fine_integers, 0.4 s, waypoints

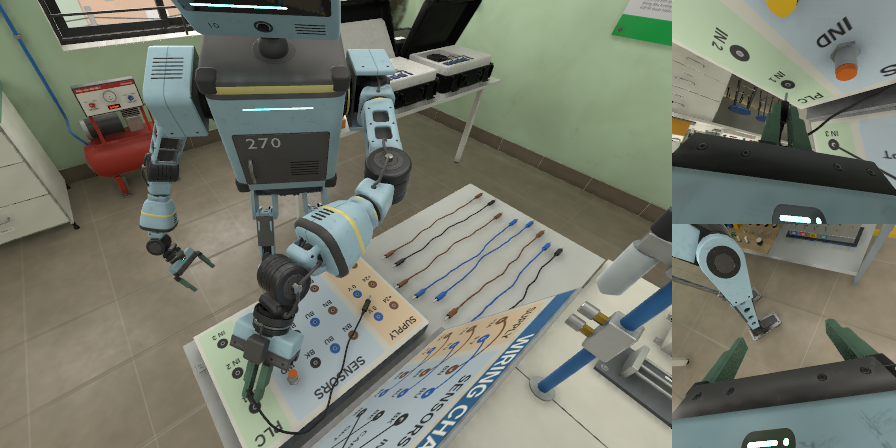R 75 -374 481, 27 63 -73, 90 -44 -5, 110. L 697 -70 929, 55 -32 -77, 51 86 0, 11. Base. Camera 902 30 1512, -72 12 -69, 14 99 3
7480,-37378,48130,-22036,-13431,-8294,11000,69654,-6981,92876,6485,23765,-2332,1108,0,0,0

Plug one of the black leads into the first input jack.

7490,-37374,48126,-22036,-13430,-8294,11000,69724,-7044,91749,6484,23765,-2333,0,2,13,0
